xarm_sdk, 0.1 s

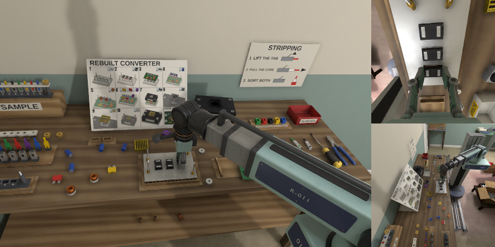R 401 -448 49, -1 -1 -100, 0 -100 1, 39. Base. Camera 543 154 753, -18 -74 -64, -98 16 9
arm.set_servo_cartesian([400.7, -447.5, 48.8, 179.7, 0.3, 0.1])
arm.set_gripper_position(342)
base.move(0.0, 0.0, 0.0)

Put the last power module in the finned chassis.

arm.set_servo_cartesian([400.6, -447.5, 44.9, 179.7, 0.3, 0.2])
arm.set_gripper_position(4)
base.move(-0.1, 0.0, 0.0)
